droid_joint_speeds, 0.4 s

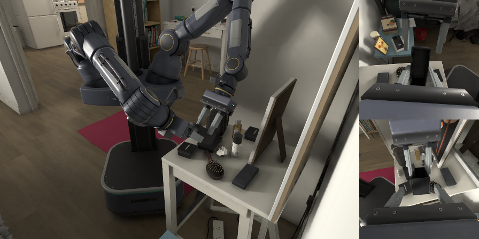R joints -25 84 -2 37 31 78 72, 516 209 783, -43 59 -68, 81 58 0, 79. L joints 51 36 30 108 12 26 84, 482 266 776, 38 -53 -76, -81 -59 0, 44. Torso joints 418. Camera 1126 122 1190, -86 8 -50, 10 99 -1

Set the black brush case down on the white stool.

[0.09, -0.40, -0.01, 0.55, -0.01, -0.09, -0.16, 0.00, -0.68, 0.16, -0.64, -0.66, -0.45, 0.35, 0.71, 0.69, 0.002]
